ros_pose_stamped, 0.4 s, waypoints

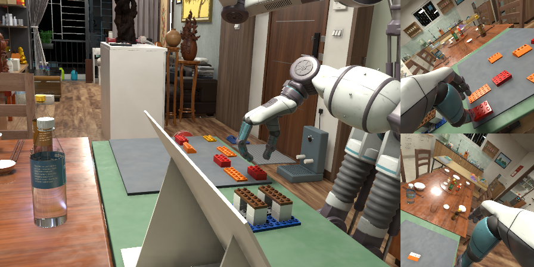R 639 -188 514, 0 0 -100, 100 0 0, 119, tips 21 -14 152, 30 130 154, 6 130 155. L 420 100 82, 3 0 -100, -99 -13 -3, 36, tips 21 -30 153, 34 -86 154, 9 -86 155. Camera 779 1088 398, -19 -95 -25, -98 18 5
right_pose: {position: {x: 0.6394, y: -0.1877, z: 0.5142}, orientation: {x: 0.707, y: 0.707, z: -0.002, w: 0.001}}
right_gripper: {position: 0.1190}
right_thumb: {thumb_x: 0.0213, thumb_y: -0.0136, thumb_z: 0.1519}
right_index: {index_x: 0.0300, index_y: 0.1296, index_z: 0.1536}
right_middle: {middle_x: 0.0057, middle_y: 0.1303, middle_z: 0.1545}
left_pose: {position: {x: 0.4204, y: 0.1004, z: 0.0823}, orientation: {x: -0.751, y: 0.661, z: -0.008, w: 0.010}}
left_gripper: {position: 0.0363}
left_thumb: {thumb_x: 0.0213, thumb_y: -0.0296, thumb_z: 0.1530}
left_index: {index_x: 0.0337, index_y: -0.0865, index_z: 0.1544}
left_middle: {middle_x: 0.0091, middle_y: -0.0860, middle_z: 0.1547}

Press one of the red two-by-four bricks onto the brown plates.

right_pose: {position: {x: 0.6395, y: -0.1877, z: 0.5128}, orientation: {x: 0.707, y: 0.707, z: 0.000, w: -0.001}}
left_pose: {position: {x: 0.4123, y: 0.0823, z: 0.0592}, orientation: {x: -0.750, y: 0.661, z: -0.007, w: 0.008}}
left_gripper: {position: 0.0369}
left_thumb: {thumb_x: 0.0216, thumb_y: -0.0298, thumb_z: 0.1531}
left_index: {index_x: 0.0333, index_y: -0.0870, index_z: 0.1549}
left_middle: {middle_x: 0.0091, middle_y: -0.0862, middle_z: 0.1549}
